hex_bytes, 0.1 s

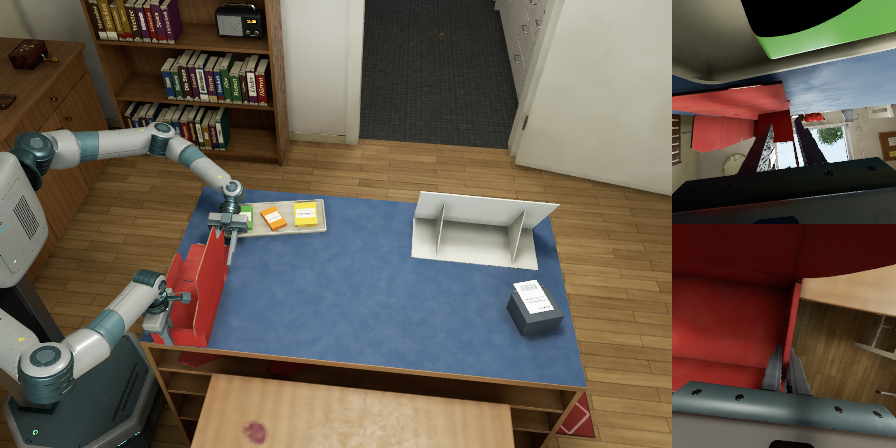R -479 1403 892, 0 100 0, -8 0 -100, 8. L -364 1382 1170, -7 34 -94, 100 3 -7, 40. Base. Camera 1429, 0 72 70, 100 -1 0

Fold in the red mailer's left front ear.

800800800800800800FFF8397227497EA80583EB2C800800800
